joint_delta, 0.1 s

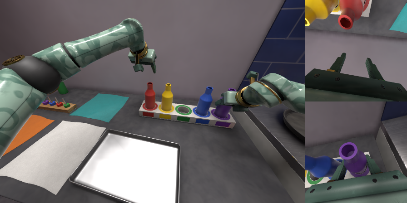R joints 114 51 -93 107 -145 79 39, 668 -239 958, 71 2 -71, 3 -100 1, 55. L joints 122 25 -84 69 102 -89 62, 744 145 1073, 63 -10 -77, 17 99 1, 60. Torso joints 187. Base. Camera 224 17 1237, 81 16 -57, 20 -98 0

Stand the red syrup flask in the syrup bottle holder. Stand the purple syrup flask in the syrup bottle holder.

R499500500500500499500518 B500500500
